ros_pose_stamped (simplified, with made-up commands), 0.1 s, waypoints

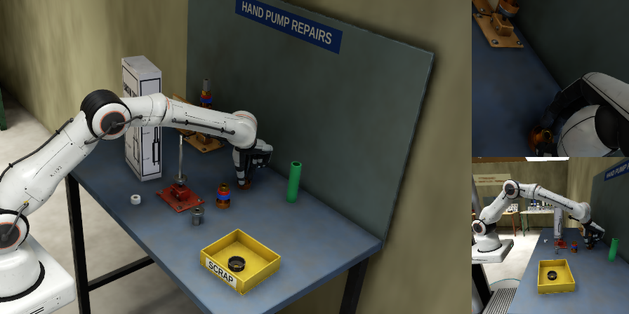R 832 -74 39, 4 1 -100, 90 42 4, 22, tips 22 45 177, 34 89 178, 9 88 178, -14 61 79, -31 59 72. Camera -286 -1073 981, 63 59 -50, 71 -70 7
pose: {position: {x: 0.8325, y: -0.0739, z: 0.0393}, orientation: {x: 0.536, y: 0.844, z: 0.015, w: 0.012}}
gripper: {position: 0.0222}
thumb: {thumb_x: 0.0217, thumb_y: 0.0446, thumb_z: 0.1770}
index: {index_x: 0.0337, index_y: 0.0887, index_z: 0.1777}
middle: {middle_x: 0.0087, middle_y: 0.0875, middle_z: 0.1781}
ring: {ring_x: -0.0141, ring_y: 0.0607, ring_z: 0.0794}
little: {little_x: -0.0311, little_y: 0.0594, little_z: 0.0719}

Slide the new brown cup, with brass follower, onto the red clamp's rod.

pose: {position: {x: 0.8323, y: -0.0743, z: 0.0397}, orientation: {x: 0.533, y: 0.846, z: 0.017, w: 0.010}}
gripper: {position: 0.0236}
thumb: {thumb_x: 0.0218, thumb_y: 0.0443, thumb_z: 0.1770}
index: {index_x: 0.0337, index_y: 0.0881, index_z: 0.1777}
middle: {middle_x: 0.0087, middle_y: 0.0882, middle_z: 0.1781}
ring: {ring_x: -0.0140, ring_y: 0.0581, ring_z: 0.0877}
little: {little_x: -0.0303, little_y: 0.0558, little_z: 0.0796}
